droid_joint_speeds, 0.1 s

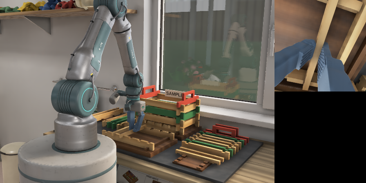R joints -28 28 127 1 24 8, 400 198 70, -1 1 -100, -33 94 1, 11. Torso joints 200. Base. Camera -356 -987 526, 54 82 -18, 84 -55 1

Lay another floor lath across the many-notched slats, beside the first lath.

[0.00, 0.00, 0.00, 0.00, 0.00, 0.00, 1.00, 0.000, 0.000, 0.000, 0.00]
